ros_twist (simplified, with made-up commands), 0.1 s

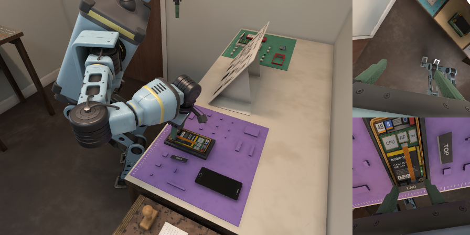R 341 -397 47, -14 7 -99, -46 -89 0, 59. L 346 429 209, 0 0 -100, 0 -100 0, 110. Base. Camera 332 -1022 689, 0 74 -68, 100 0 0

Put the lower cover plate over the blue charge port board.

right_twist: {linear: {x: 0.000, y: 0.000, z: 0.000}, angular: {x: 0.00, y: 0.00, z: 0.00}}
right_gripper: {position: 0.057}
left_twist: {linear: {x: 0.000, y: 0.000, z: 0.000}, angular: {x: 0.00, y: 0.00, z: 0.00}}
left_gripper: {position: 0.110}
cmd_vel: {linear: {x: 0.000, y: 0.000}, angular: {z: 0.00}}
